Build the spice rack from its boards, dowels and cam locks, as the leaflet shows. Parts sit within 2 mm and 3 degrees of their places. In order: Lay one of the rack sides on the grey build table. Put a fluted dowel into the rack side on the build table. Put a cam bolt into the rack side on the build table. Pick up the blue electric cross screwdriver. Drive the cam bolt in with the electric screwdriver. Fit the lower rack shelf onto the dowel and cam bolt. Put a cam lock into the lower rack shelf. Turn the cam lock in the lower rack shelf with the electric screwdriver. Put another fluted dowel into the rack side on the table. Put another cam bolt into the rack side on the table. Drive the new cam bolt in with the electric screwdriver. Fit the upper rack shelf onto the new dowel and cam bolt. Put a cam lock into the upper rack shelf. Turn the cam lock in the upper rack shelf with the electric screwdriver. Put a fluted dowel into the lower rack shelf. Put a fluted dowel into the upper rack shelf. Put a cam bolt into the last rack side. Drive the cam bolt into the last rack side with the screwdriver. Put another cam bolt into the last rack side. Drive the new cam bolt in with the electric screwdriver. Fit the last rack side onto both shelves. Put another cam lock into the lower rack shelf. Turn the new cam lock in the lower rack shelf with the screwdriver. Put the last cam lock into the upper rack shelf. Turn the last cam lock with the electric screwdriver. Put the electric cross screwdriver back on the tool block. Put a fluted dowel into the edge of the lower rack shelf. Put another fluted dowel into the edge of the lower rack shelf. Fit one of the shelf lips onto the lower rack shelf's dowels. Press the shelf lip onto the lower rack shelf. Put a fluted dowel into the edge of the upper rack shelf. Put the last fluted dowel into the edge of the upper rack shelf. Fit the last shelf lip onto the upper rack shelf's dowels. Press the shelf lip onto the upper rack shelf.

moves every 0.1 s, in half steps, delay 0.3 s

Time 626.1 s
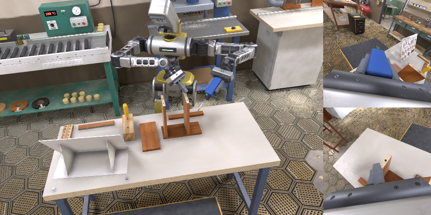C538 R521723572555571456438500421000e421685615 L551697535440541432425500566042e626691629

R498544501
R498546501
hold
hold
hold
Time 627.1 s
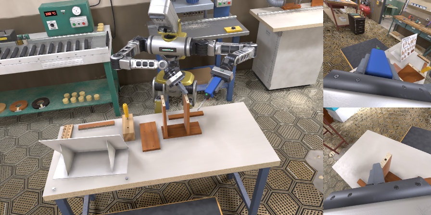C538 R522725572558567454438499421000e420688615 L551696536440541431425500566042e626691629

R498548501
R498540501
R500530500e511496496
R500520500e509494496
R500512500e507496497
R501510502e506496498
Re504496499
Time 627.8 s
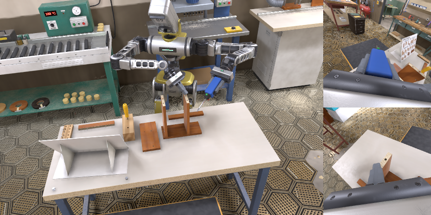C538 R522726572557568454438499421000e420687615 L551696536440541431425500566042e626691629

hold
R499510503503500501500
R499508503
R499494503
R497476503
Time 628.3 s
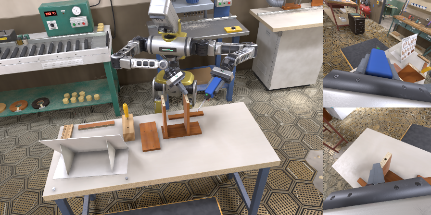C538 R522726572556570456438500421000e421686615 L551696535440541431425500566042e626691629

R493456505
R490448508
R488452509
R488464509
R493482505
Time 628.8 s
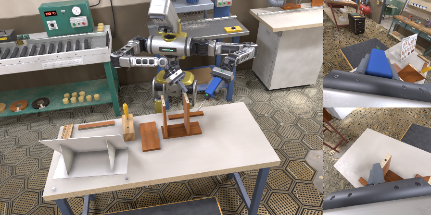C538 R521722572556571456438500421000e420683615 L551697535440541432425500566042e626691629

hold
R500500500
hold
B501500501
B510500507
B524500516
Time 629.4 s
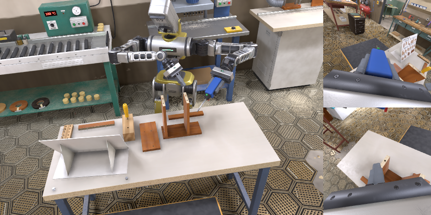C538 R519712574556571456438500421000e418679617 L551697535440541432425500566042e626691629

B534501522
R501504496 L500504494 B535501522
B524500516
hold
R500496506
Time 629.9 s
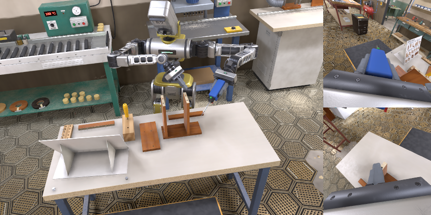C538 R521713564558571459442500418000e419679604 L555697527443541429422500562042e626691626

L500494506
hold
hold
R498500501
hold
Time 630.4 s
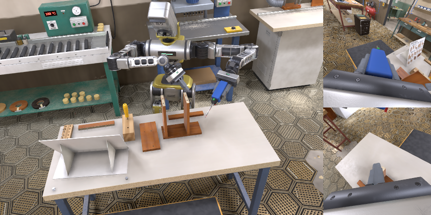C538 R523712561559571460444500417000e420679596 L557696525445541427420500561042e626691623

hold
R475502500504506499520
R447504498508514500500
R419508496510520499500
R400514496512524498500
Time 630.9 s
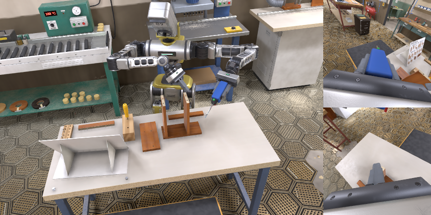C538 R522713561558571460443500418003e420679596 L557697524444541427420500561042e626691623

R386518496516528499500
R377520497517532501500e419504557
R375522497515532502500
R375526497515532502500
R376530499515534502500
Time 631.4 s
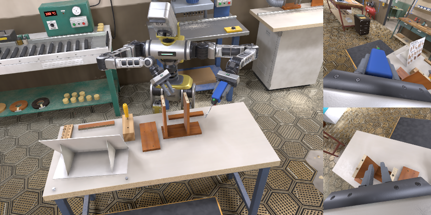C538 R496716560550575457426511433020e402682605 L557697524444541427421500561042e626691623

R376532499513534502500
R377534501511534503500e451510570
R375536502512536505500e458508568
R377538501512536505500e465512563
R377540501512536505500e472512559
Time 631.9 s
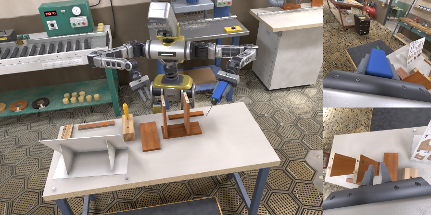C538 R464723559536581454410517459020e384686623 L557697524444541427421500561042e626691623

R377542503510536505500
R378542505508536506500
R378544507506538506500
R378544507506538506500
R379546509504538507500
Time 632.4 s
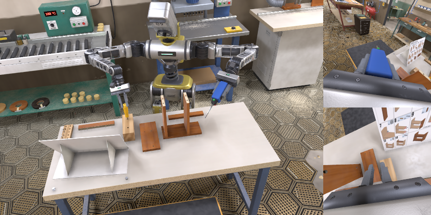C538 R426735560515587454401515497020e374689641 L557697524445541427420500561042e626691623

R380548512504538507500
R381548514504538507500
R383548516503538510500e495502523
R384550518501538510500
R383548520499538509500
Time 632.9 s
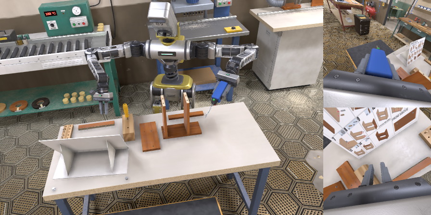C538 R392748562493590457406509533020e371693653 L557697524444541427420500561042e626691623

R384552526499536509500
R385550528497536509500
R386550531497536509500
R389550535495534510500
R398548536495532510500
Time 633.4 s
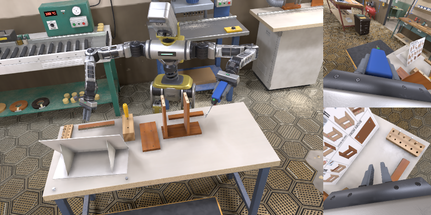C538 R363761567474589463421502562020e371695658 L557697524444541427420500561042e626691623

R408544535495528510500
R429534528494522508500e501504489
R450524522495516506500e501500489
R474510510497508503500e500502494
R493504504e500504500
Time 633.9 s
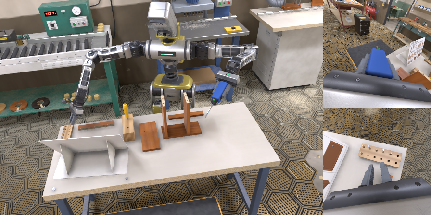C538 R331775578454584471446499584020e371699658 L557697524444541427420500561042e626691623

hold
hold
R500500500
hold
hold
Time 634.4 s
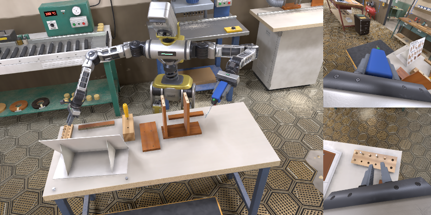C538 R327777580451583472451500587020e371699657 L557697524444541427420500561042e626690623

R482504491
R462508480
R454516473
R452522475
R468530485
R487534493
R497530499
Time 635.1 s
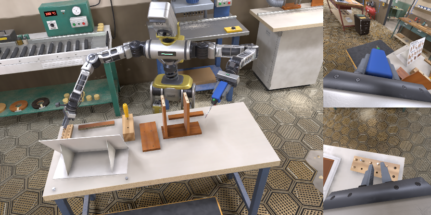C538 R318780575451583472451500587020e372701651 L557697524445541427420500561042e626690623

R500520500
R501510502500502500500
hold
hold
R500500500
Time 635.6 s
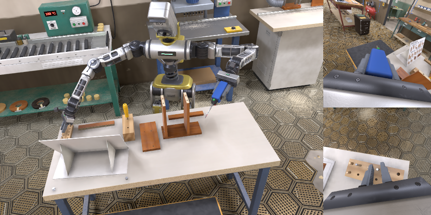C538 R315787574451583472451500587020e375707643 L557697524445541427420500561042e626690623

R500500500500500500480
hold
hold
hold
R500496500
R500476500
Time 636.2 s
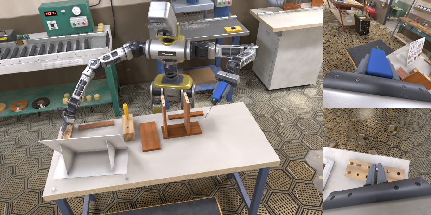C538 R316788574451583473451500587005e375707643 L557697524445541427420500561042e626690623

R507454496500498500500
R538448480501490502500
R570458463501480502500
R596474451501472502500
R609490445501466502500
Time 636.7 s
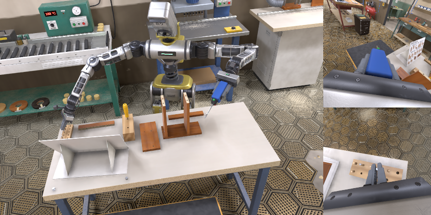C538 R317781573451582472450500587005e374704646 L557697524444541427420500561042e626690623

R614496443501464502500e502494487
R617498445500464500500e504494480
R619496446500462500500e505498477
R620496450500462500500e507502477
R619494452497462499500e509504474
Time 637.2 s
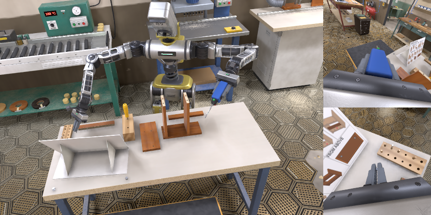C538 R342776560458582460429498571005e373700647 L557697524445541427420500561042e626691623

R622492455497460499500e511500467
R623490459500460500500
R623490466500460500500
R625492471500460500500
R626494475500460500500e520502458
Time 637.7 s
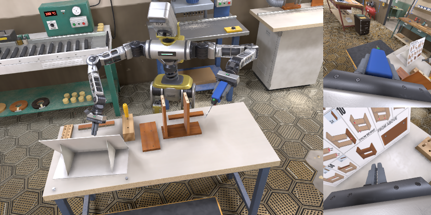C538 R380774545477581446407498536005e375700640 L557697524445541427420500561042e626691623

R628496479500460500500e524500455
R629500485500458500500e525498454
R628512495502456499500
R626520502502454499500
R616530510502456499500
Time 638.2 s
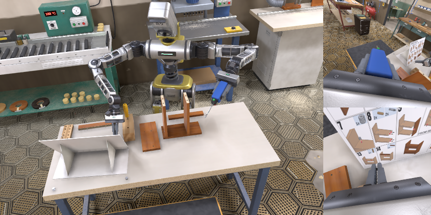C538 R415772538499581442400498499005e380701629 L557697524445541427420500561042e626691623

R602538516503458497500e531514465
R579538517503466497500e525510473
R555530514501476497500
R528518510501488497500
hold
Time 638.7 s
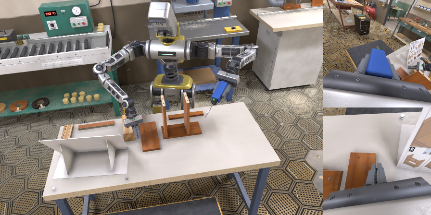C538 R447780540523582448409499458005e389704617 L557697524444541427420500561042e626691623

hold
hold
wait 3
R509502482
R520504462
R524504455
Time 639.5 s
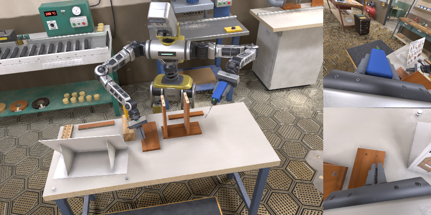C538 R452783542528582451413500451005e391706615 L557697524445541427420500561042e626691623

R520504458
R514506471
R508508485
R502510493
R499510498
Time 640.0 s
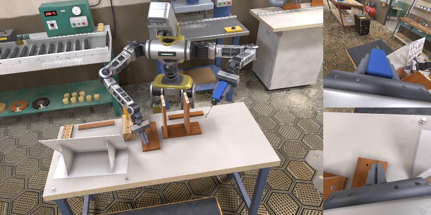C538 R457784532528582451413501451005e399707609 L557697524445541427420500561042e626691623

hold
R498502501
R499500498
R502502499
hold
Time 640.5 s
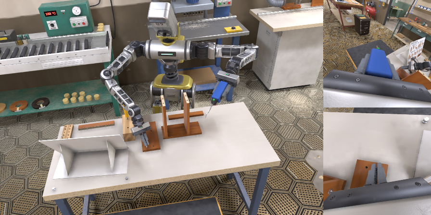C538 R458786530528582451413500451005e401709607 L557697524444541427420500561042e626691623

R503502503
R501502504
R497504503
hold
R498504501
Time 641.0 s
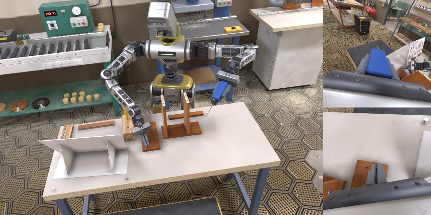C538 R458786530528582450413500451005e401709607 L557697524444541427420500561042e626691623

R498506501
R498508501
R498508501501500502500
hold
hold
R497494503
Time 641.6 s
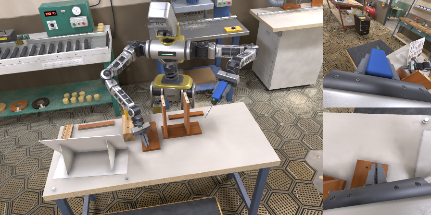C538 R458786530528582450413501451005e401709607 L557697524444541427420500561042e626691623

R496480508e492480500
R492478515
R487490527
R482498531
R483498533
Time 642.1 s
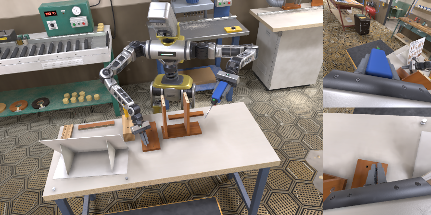C538 R457784531528582451413500451005e400707607 L557697524444541427420500561042e626691623

R485500532
R486500529
R491500518
hold
hold
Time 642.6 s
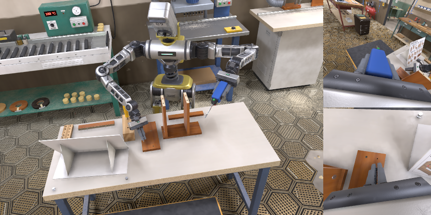C538 R453783540527582451413500451005e393706613 L557697524444541427420500561042e626691623

hold
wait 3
R509500482
R520502462
R522504455
R521504460
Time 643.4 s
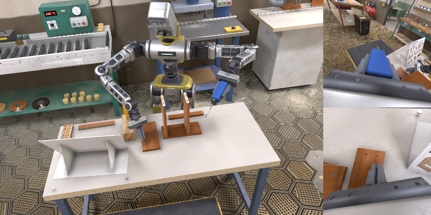C538 R452783541527583451413500451005e392706615 L557697524445541427420500561042e626691623

R514506471
R507510483
R502512493
R499512498
R500508500
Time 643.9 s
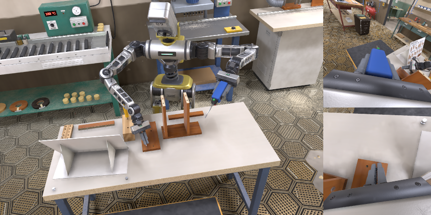C538 R457784531528583451413500451005e400707608 L557697524445541427420500561042e626691623

hold
hold
R502500499
R503500501
hold
R499500503
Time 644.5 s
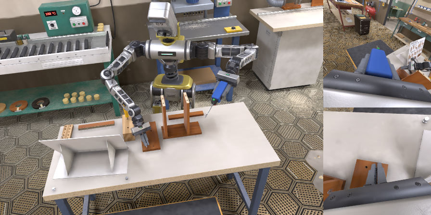C538 R458787530528583451413500451005e401709607 L557697524444541427420500561042e626691623

R497500503e499492498
R496500501
R497500499
hold
R499500496
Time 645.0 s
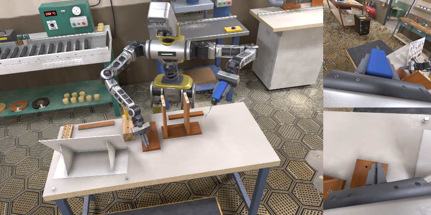C538 R458787531528582451413500451005e401708607 L557697524444541427420500561042e626691623

R501500496
R503500497
R504500499
R505502503
R504502505
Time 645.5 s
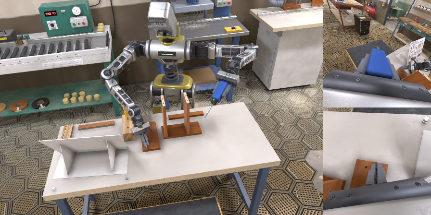C538 R457787530528583451413500451005e401708607 L557697524444541427420500561042e626691623

R500500506
R495500506
R493500504
R494502500
R496502495
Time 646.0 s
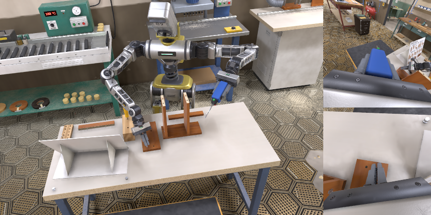C538 R458787531528582450413500451005e401708607 L557697524445541427420500561042e626691623

R498502492
R500500494
R503500497
R506500498
R508500500
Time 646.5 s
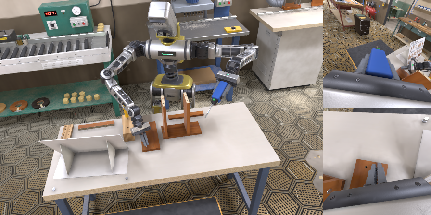C538 R457787530528583451413500451005e401708607 L557697524445541427420500561042e626691623

R506500505
R502500508
R498502507
R494502502
R494502500
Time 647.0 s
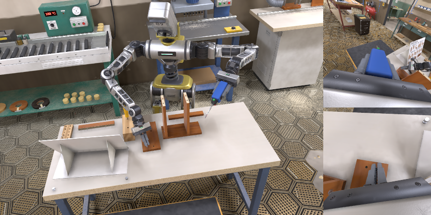C538 R458787530527582450413500451005e402708607 L557697524445541427420500561042e626691623

hold
R499500496
R499502496
R499504498
R500504500
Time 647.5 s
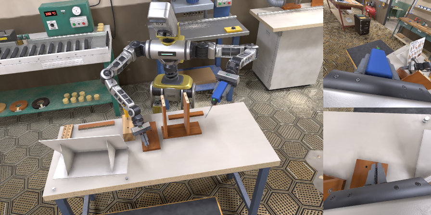C538 R458787531528582451413500451005e401708607 L557697524445541427420500561042e626691623

hold
hold
R497506499500522500500
R497510499500544500500
R497512499500552500500
R497512497502552499500
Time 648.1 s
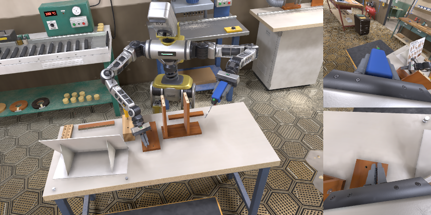C538 R458787531528582451413500451005e401709607 L557697524444541427420500561042e626691623

R497514499501552497500e528524489
R497514499499552498500e532522488
R496514501500552500500e538524486
R496514501502550499500e541522485
R499514503503532497500
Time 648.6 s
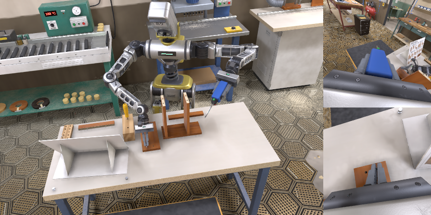C538 R457787530503582443400500495005e406714606 L557697525445541427420500561042e626691623

hold
hold
hold
R499502498500500500500
hold
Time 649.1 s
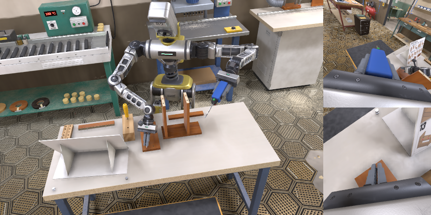C538 R456787530484582445404500528005e412718603 L557697524444541427420500561042e626691623

hold
hold
R500500500500500500515
hold
hold
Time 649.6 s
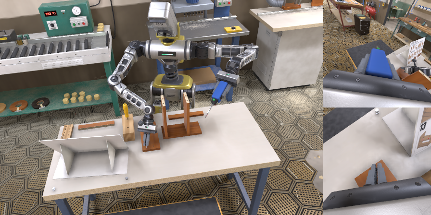C538 R456787530484582445404500528005e412718603 L557697524445541427420500561042e626691623

hold
hold
R504488511502502499500
R507472523
R499444530497498499500
R487418533496492499500
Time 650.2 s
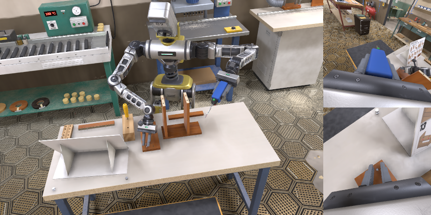C538 R456787530484582445404500528020e412718603 L557697524445541427420500561042e626691623

R462404525495486497500
R440402515492480496500
R428402510491478497500e417440562
R423402509489478497500e422444573
R424404511487480498500e429448581
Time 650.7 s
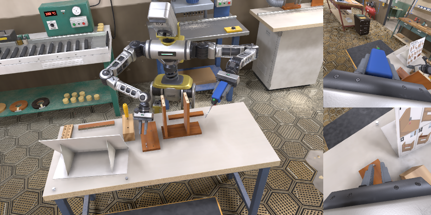C538 R451767538490581442402502521020e400709608 L557697524444541427421500561042e626691623

R424404513485480498500
R425402515485480498500
R425400515482482497500
R426402517480482498500
R426402519479484500500
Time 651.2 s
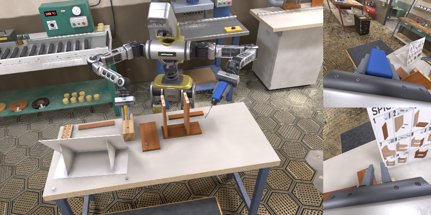C538 R430740541504572431400506500020e380695629 L557697524445541427420500561042e626691623

R427402523475486500500
R427404529473486500500
R430410537471488501500
R435420541471490501500
R447440540475492500500
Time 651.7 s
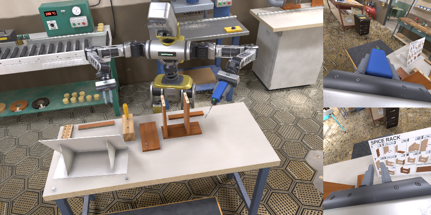C538 R409712547517556419402505483020e371690654 L557697524444541427421500561042e626691623

R460456533481496500500
R477476520489498499500
R494492506
R500500500498500501500
hold
